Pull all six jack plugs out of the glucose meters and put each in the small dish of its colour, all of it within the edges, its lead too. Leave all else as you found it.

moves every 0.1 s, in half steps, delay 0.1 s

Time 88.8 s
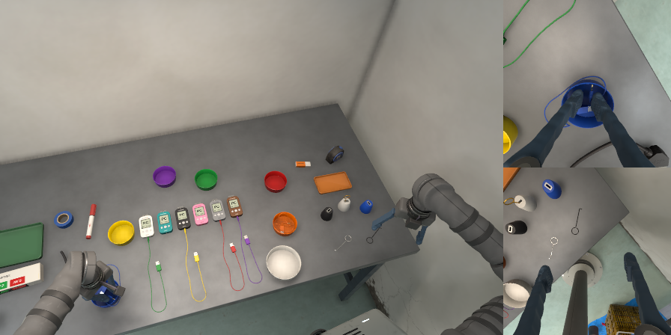C555 R627762370500600500595500468124e683718312 L399802330500600500447500415016e390712251

hold
L500496500
L500490500
L500478500
L500468500
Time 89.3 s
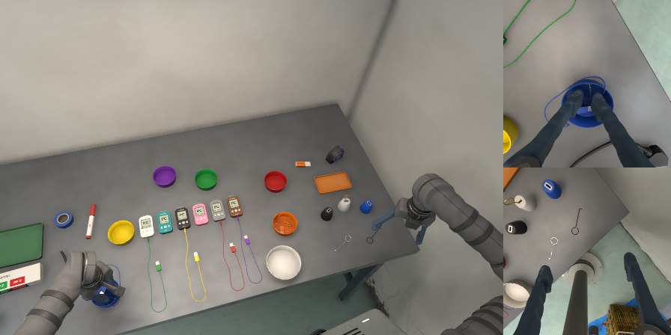C555 R627762370500600500595500468124e683718312 L399801330500600500447500415016e390712250

L500460500
L500456500
L500458500497490488540
L501466498492474464540
L501470498485458439540
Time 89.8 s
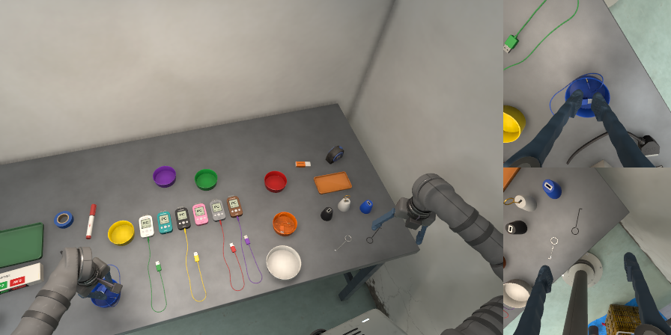C555 R627762370500600500595500468124e683718312 L399793330503600500449501414016e390712249

L503470499478448425540
L504470502473448425540
L503472503473456436540
L501478503478470454540
L501488503489484474540
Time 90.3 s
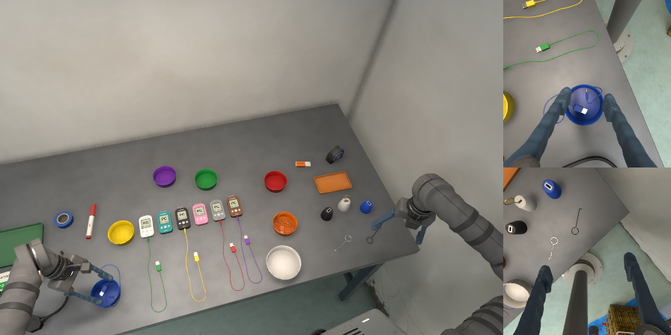C555 R627762370500600500595500468124e683718312 L400787330552585493483502401063e390709258

L502496501496494489540
L500500500499498497528
L500500500
hold
hold
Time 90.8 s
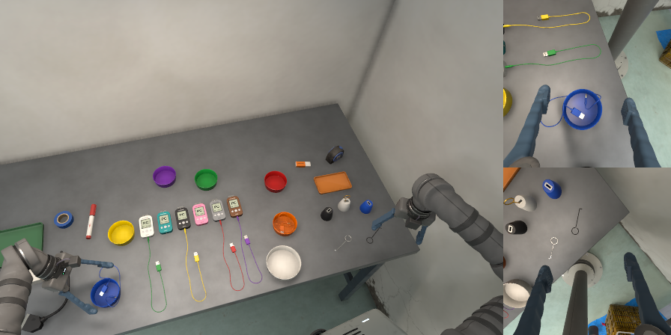C555 R627762370500600500595500468124e683718312 L400786330558581493488500401124e390709260

hold
L495504507487478510472
L488508512472454521500
L482512521459428530500
L478514525452412536500
L477514529453400539500
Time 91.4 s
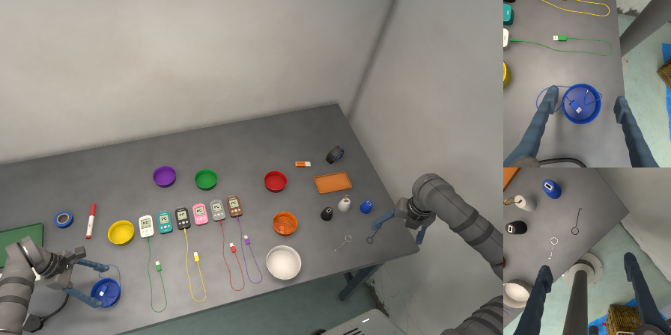C555 R627762370500600500595500468124e683718312 L397787333548587494524480405096e390709260

L477514529455394539500
L477514529462390538500
L477514529466390538500
L477514529472388536500
L477514529478386536500
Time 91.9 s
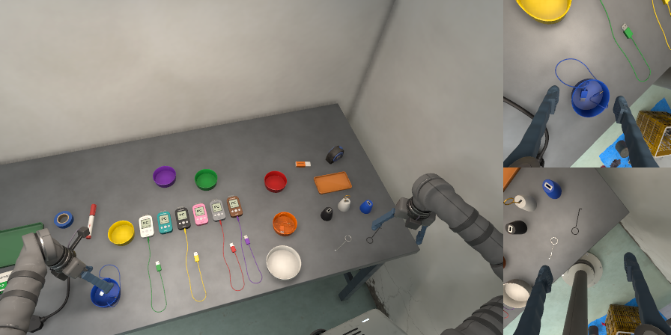C555 R627762370500600500595500468124e683718312 L392790339526597497588475459096e390709261

L475514528482384536500e500492511
L477512527490386535500e501490513
L478510525494398530500
L482508521498416525500
L490506513500448515500
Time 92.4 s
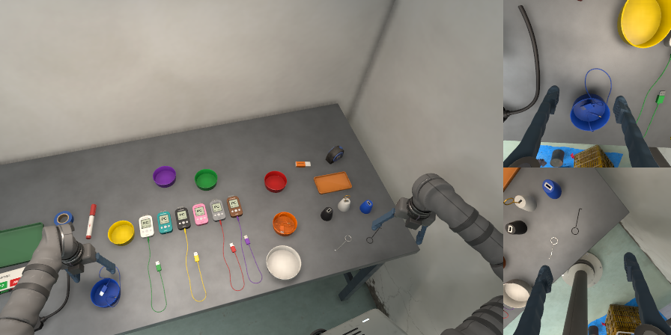C555 R627762370500600500595500468124e683718312 L387793345504600499593497536096e391707264

L495504507501474509500
hold
hold
hold
L501514498500496500460
L503526499500490500460
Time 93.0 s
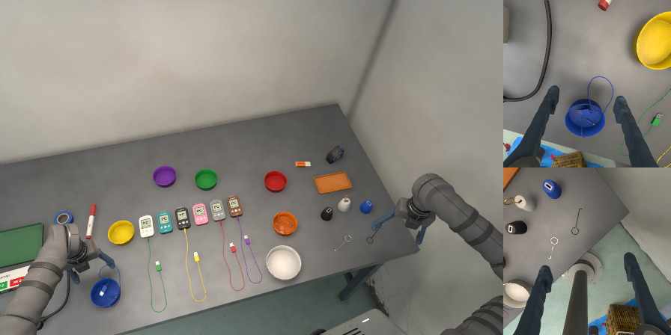C555 R627762370500600500595500468124e683718312 L387793345500600500588500547096e391707265

L503526499500490500460
L502518501500492500460
L500528500500490500460
L501546498500482500461
L501554498500480500500
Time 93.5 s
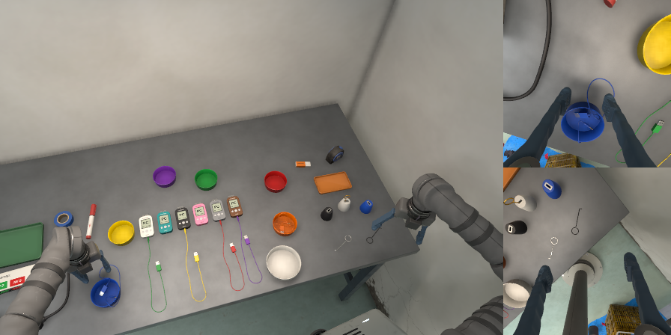C555 R627762370500600500595500468124e683718312 L387799345500600500585500553047e391708267

L503546499500482500465
L503526499
hold
L500504500
L500498500
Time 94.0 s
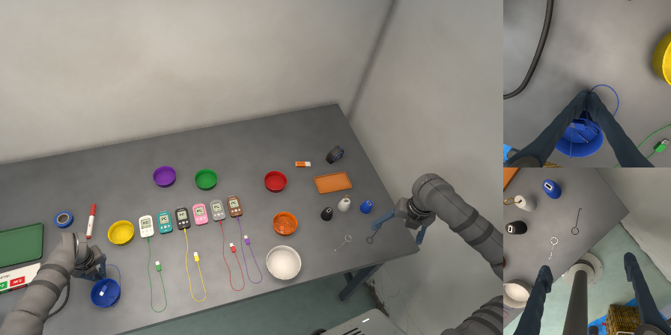C555 R627762370500600500595500468124e683718312 L388806345500600499579501561000e391709268

L499484502
L500464500
L504440500
L510426498
L525422498
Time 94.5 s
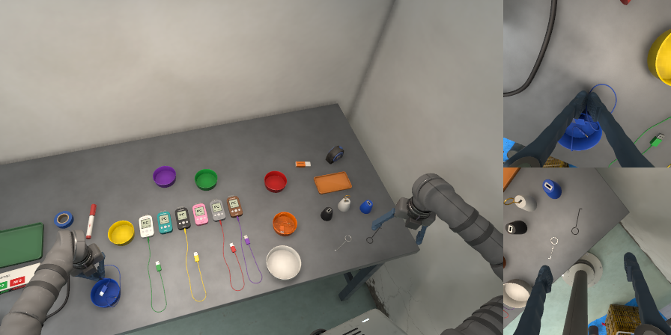C555 R627762370500600500595500468124e683718312 L388802345500600500579500561000e391709266

L535430489500500500500
L537454470
L527482446
L517510429
L510528426
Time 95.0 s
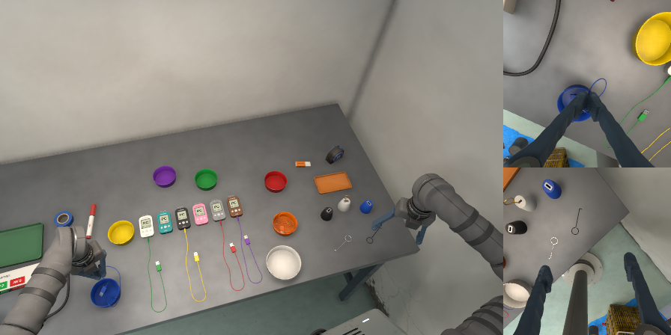C555 R627762370500600500595500468124e683718312 L394789339499600500579500561000e390709255

L509550439
L508566456
L507568475
L504560485500500500516
L503538493
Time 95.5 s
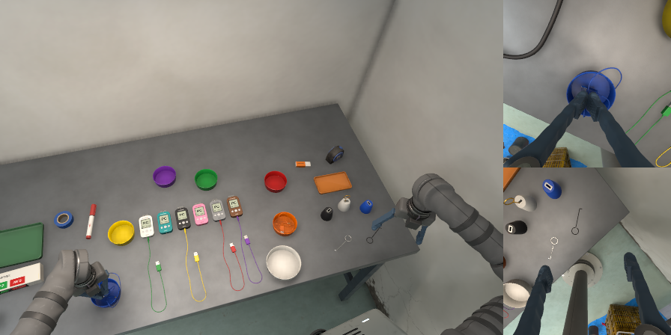C555 R627762370500600500595500468124e683718312 L396800329500600500579500561000e390712249

hold
hold
hold
hold
L498498499
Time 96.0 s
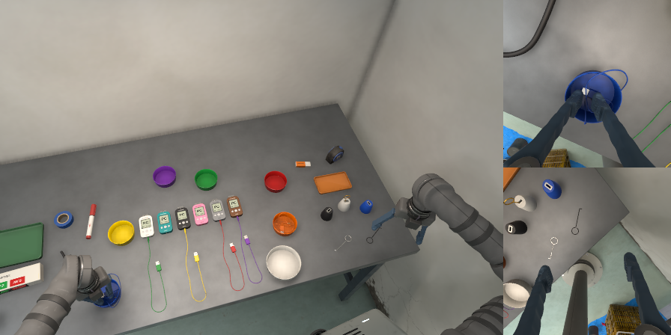C555 R627762370500600500595500468124e683718312 L396804328500600500579500561016e390712249

L498492499
L500482500
L500468500
L500456500
L499448502
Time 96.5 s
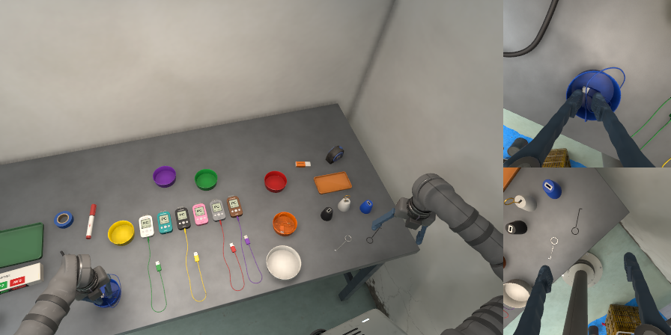C555 R627762370500600500595500468124e683718312 L396801328499600500579500561016e390712248

L502446501502500501540
L512450497514500517540e505518457
L521456492527500533540
L528462490535500541540
L527466494534500538540
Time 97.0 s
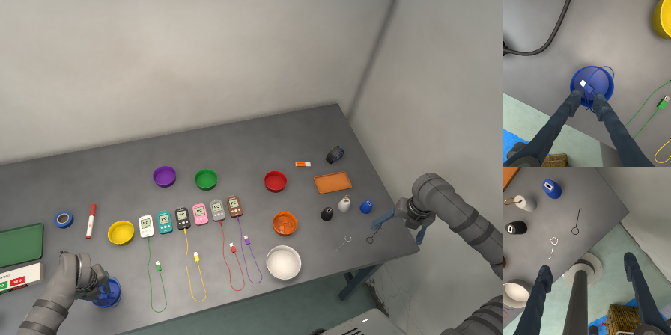C555 R627762370500600500595500468124e683718312 L397791327491599507579503561032e391714241

L519476497524500525540
L510488498512500512540
L503496499503500503540
L500500500500500500540
L500500500500500500540
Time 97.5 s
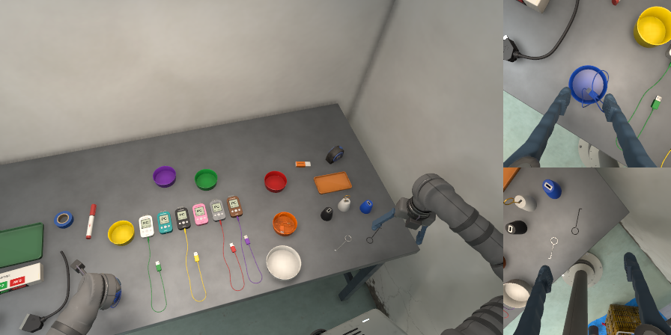C555 R627762370500600500595500468124e683718312 L401786326474594523578507562065e393716232

L500502500500500500533
hold
hold
hold
hold
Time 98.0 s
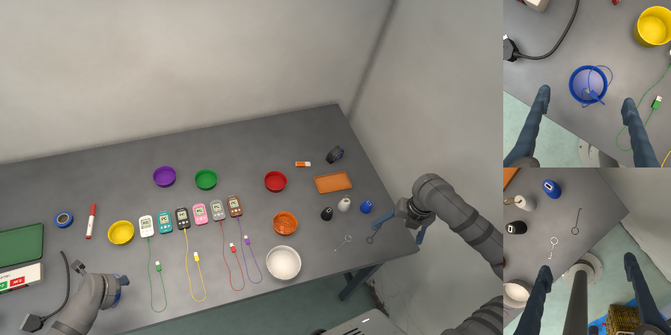C555 R627762370500600500595500468124e683718312 L401786326474594522578507562124e393716232

hold
hold
hold
hold
hold
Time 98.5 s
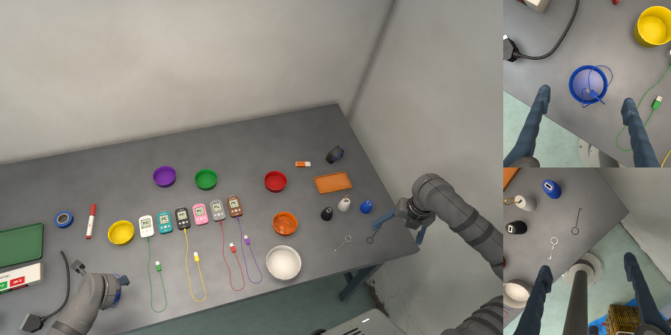C555 R627762370500600500595500468124e683718312 L401786326474594522578507562124e393716232

hold
hold
hold
hold
hold
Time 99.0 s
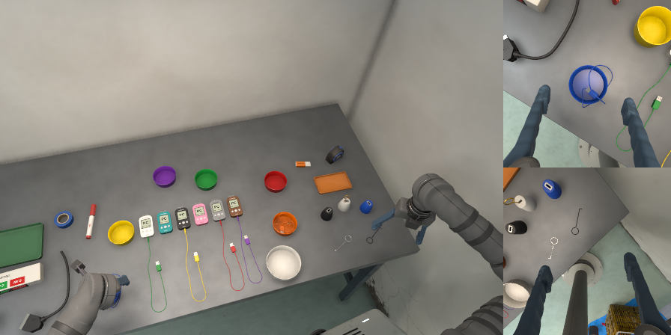C555 R627762370500600500595500468124e683718312 L401786326474594522578507562124e393716232

hold
hold
hold
hold
hold
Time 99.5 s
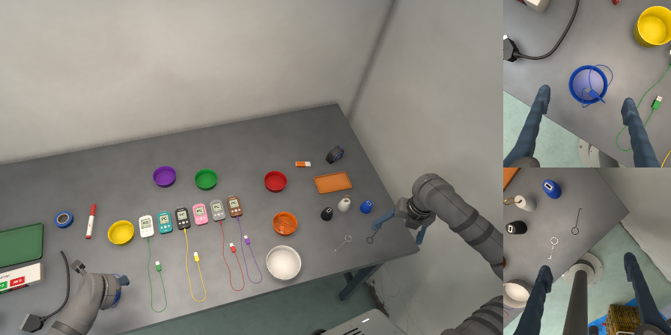C555 R627762370500600500595500468124e683718312 L401786326474594522578507562124e393716232

hold
hold
hold
hold
hold
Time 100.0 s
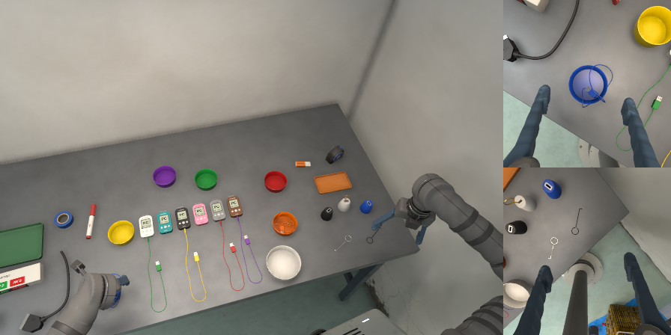C555 R627762370500600500595500468124e683718312 L401786326474594522578507562124e393716232

hold
hold
hold
hold
hold
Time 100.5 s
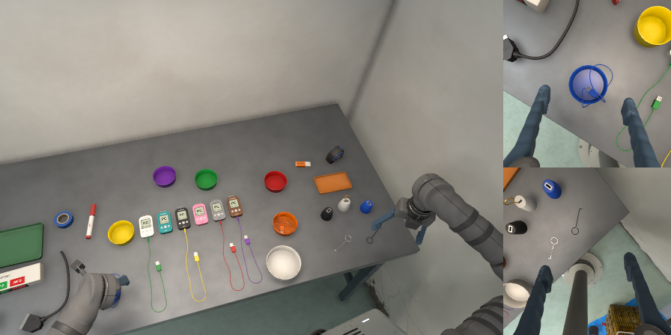C555 R627762370500600500595500468124e683718312 L401786326474594522578507562124e393716232

hold
hold
hold
hold
hold
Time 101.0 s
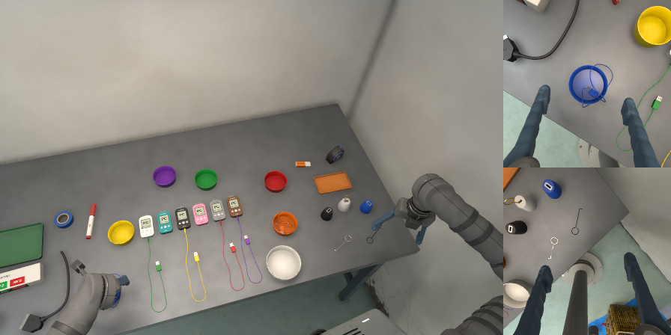C555 R627762370500600500595500468124e683718312 L401786326474594522578507562124e393716232

hold
hold
hold
hold
hold
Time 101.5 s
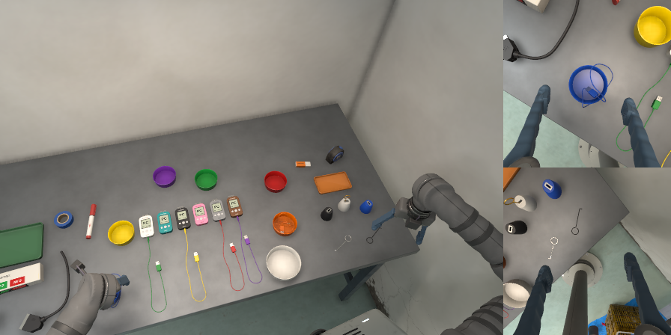C555 R627762370500600500595500468124e683718312 L401786326474594522578507562124e393716232

hold
hold
hold
hold
hold
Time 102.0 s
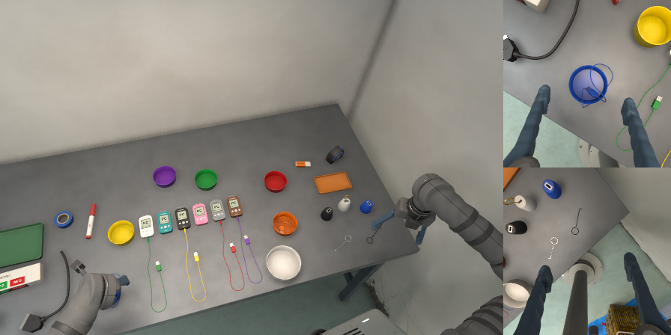C555 R627762370500600500595500468124e683718312 L401786326474594522578507562124e393716232

L499506517490522498472
L500512537478544495500
L499518558468568493500
L501522570465582490500
L501524574465590485500
